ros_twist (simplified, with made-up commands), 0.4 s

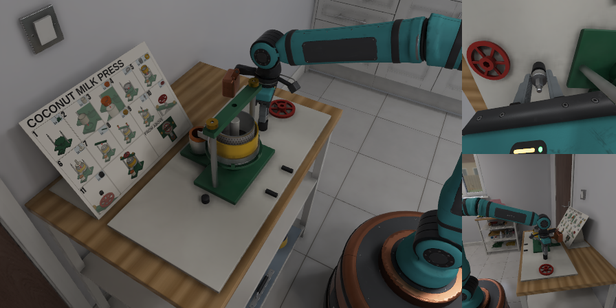R 660 105 68, 0 0 -100, -40 92 0, 29. Camera 183 838 792, 44 -53 -72, -77 -64 0

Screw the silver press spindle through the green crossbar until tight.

twist: {linear: {x: 0.000, y: 0.001, z: 0.143}, angular: {x: 0.00, y: 0.01, z: 0.13}}
gripper: {position: 0.000}
